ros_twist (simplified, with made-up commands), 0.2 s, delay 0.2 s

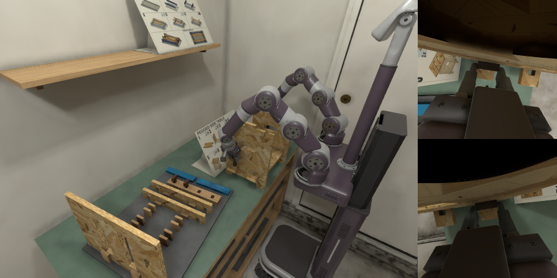R 455 -181 952, 0 48 -88, 100 -1 -1, 39. L 457 182 956, 0 -46 -89, -100 1 -1, 39. Base. Camera -28 1044 1678, 52 -68 -52, -79 -61 0

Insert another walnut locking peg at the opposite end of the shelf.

right_twist: {linear: {x: -0.001, y: -0.001, z: -0.005}, angular: {x: 0.00, y: 0.00, z: 0.00}}
right_gripper: {position: 0.029}
left_twist: {linear: {x: 0.001, y: 0.000, z: -0.024}, angular: {x: 0.00, y: 0.00, z: 0.00}}
left_gripper: {position: 0.029}
cmd_vel: {linear: {x: 0.000, y: 0.000}, angular: {z: 0.00}}
